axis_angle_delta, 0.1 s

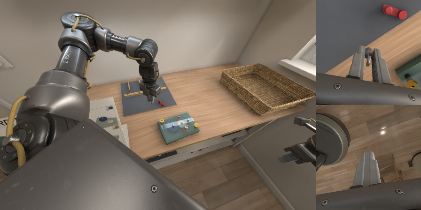R 464 -293 960, 0 0 -100, 69 -73 0, 0. L 461 322 926, 0 1 -100, 1 -100 -1, 14. Base. Head 33 49. Camera 116 43 1390, 55 36 -75, 55 -83 0

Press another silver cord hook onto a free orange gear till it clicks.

right position: -0.1 0.0 0.0
left position: 0.1 -6.0 0.0; rotation: -0.02 -0.01 1.00 21.5; gripper: 0.7
base: 0.0 0.0 0.0
